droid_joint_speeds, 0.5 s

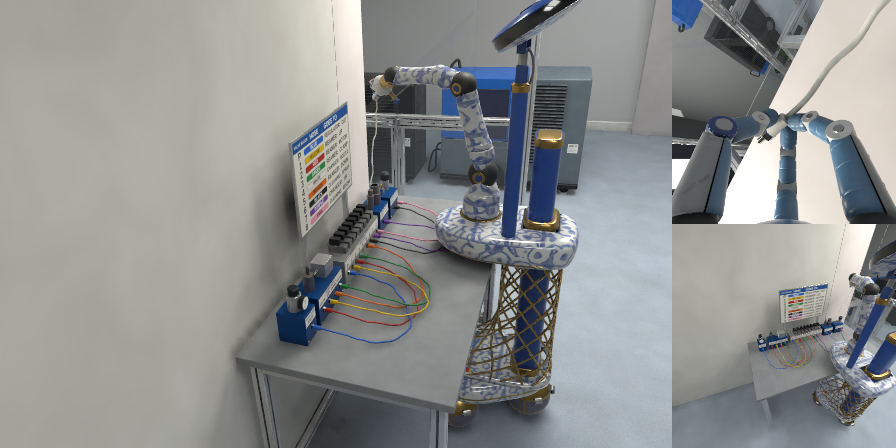R joints 9 10 -14 86 -50 36 -29, 581 -332 1351, 52 -73 -44, 81 58 -1, 8, tips 0 -15 146, 8 9 144, -4 8 142. Torso joints 570. Base. Camera -177 1983 1928, 36 -82 -45, -93 -36 -7

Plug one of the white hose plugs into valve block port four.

[0.02, 0.01, 0.02, -0.09, 0.08, 0.05, -0.10, 0.94, 0.000, 0.000, 0.000, 0.000, 0.000, 0.000, 0.000, 0.000, 0.000, 0.000, 0.000, 0.000, 0.000]
